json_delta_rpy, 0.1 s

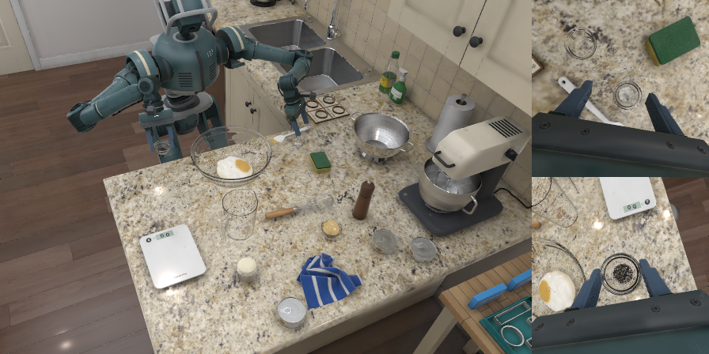R 448 -325 226, 49 -12 -86, -24 -97 1, 57. L 497 279 90, 35 20 -92, 50 -87 0, 82. Base. Camera 1566 -745 1240, -56 44 -70, 58 81 5

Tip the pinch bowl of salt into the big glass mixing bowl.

{"right": {"grip": 0.43}, "left": {"position": {"x": -2.2, "y": -8.9, "z": 1.9}, "rotation": {"roll": -0.4, "pitch": 0.2, "yaw": -0.8}}}
